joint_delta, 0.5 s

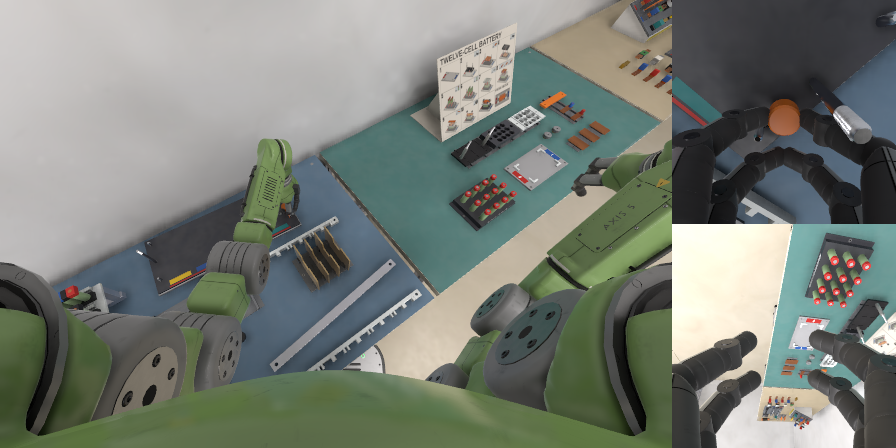R joints 46 -24 92 73 125 142 34, 396 -521 382, 35 -36 -87, 71 71 0, 40, tips 18 -28 147, 18 28 147, -18 28 147, -18 -28 147. L joints -5 11 37 43 144 111 -46, 571 155 45, 1 0 -100, 97 -25 1, 18, tips 18 17 146, 18 -17 146, -18 -4 145, -18 5 145. Torso joints 839. Base. Head 0 62. Camera 98 -1 816, 47 0 -88, 0 -100 0

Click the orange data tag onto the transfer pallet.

R500500500500500500500501i500500500m500500500r500500500 L501504481499516471514485t500471484i500541475m500538470r500463471 B500500500 E501500
